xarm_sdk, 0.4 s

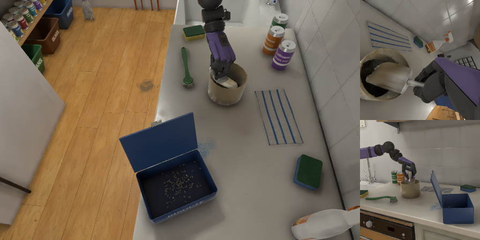R 568 403 148, 22 -21 -95, 74 67 2, 10, tips 14 34 122, 23 59 122, 6 58 122, -8 29 64, -17 31 57. Base. Camera 1112 347 710, -53 -8 -85, -10 99 -3
arm.set_servo_cartesian([568.2, 403.2, 147.6, 178.7, 17.8, 131.8])
arm.set_gripper_position(88)
arm.move_thumb(14.3, 33.7, 121.8)
arm.move_index(22.9, 58.6, 122.1)
arm.move_middle(5.9, 58.1, 122.4)
arm.move_ring(-8.1, 29.0, 63.9)
arm.move_little(-17.5, 30.8, 56.7)
base.move(0.0, 0.0, 0.0)

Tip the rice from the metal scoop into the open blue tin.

arm.set_servo_cartesian([569.4, 401.3, 133.3, 178.5, 9.7, 131.7])
arm.set_gripper_position(0)
arm.move_thumb(17.0, 54.7, 112.7)
arm.move_index(21.3, 49.6, 119.1)
arm.move_middle(5.8, 49.3, 118.6)
arm.move_ring(-7.7, 29.1, 63.2)
arm.move_little(-16.5, 30.4, 58.1)
base.move(0.2, 0.0, 0.0)
